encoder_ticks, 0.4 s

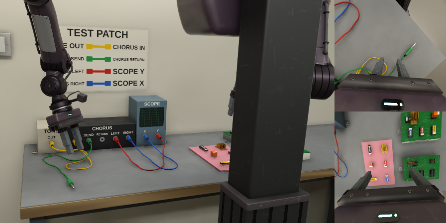R joints -23 -9 14 123 -19 -85 2, 371 -258 182, 24 0 -97, 0 -100 0, 110. L joints 74 54 -124 74 -50 23 -24, 376 360 86, -26 -26 -93, -68 73 -1, 36. Torso joints 931. Base. Camera -706 473 440, 91 -36 -21, -36 -93 4
1782,1945,2206,3452,1835,1085,2072,110,2888,2659,633,2887,1482,2307,1769,36,931,0,0,2048

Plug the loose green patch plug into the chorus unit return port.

1782,1945,2206,3452,1835,1084,2072,110,2872,2659,629,2925,1401,2199,1445,36,930,0,0,2048
